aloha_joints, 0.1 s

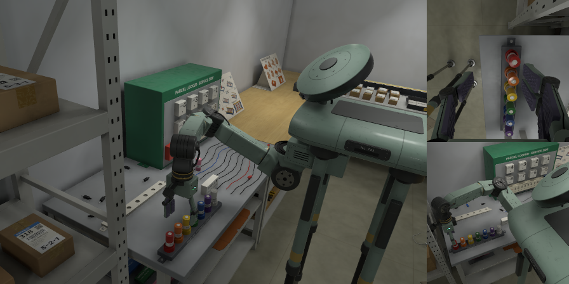R joints -8 114 -77 100 -64 98 22, 441 419 180, 0 0 -100, 100 -1 0, 75. Torso joints 592. Base. Camera -9 1142 857, 40 -81 -43, -88 -48 8
[-0.135, 1.986, -1.345, 1.741, -1.119, 1.704, 0.388, 0.63, 0.592, 0.000, 0.000, 0.000]

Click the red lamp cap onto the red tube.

done
